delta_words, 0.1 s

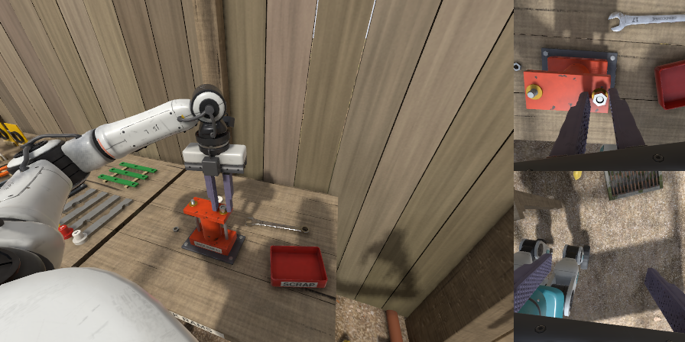R 354 181 -83, 0 100 0, 77 0 -64, 128. L -89 370 391, 1 100 -1, 99 -1 -12, 26. Base. Camera 543, 0 56 83, 100 0 0

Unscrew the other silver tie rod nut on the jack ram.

R right 0 L right 0 cw 21 close 26
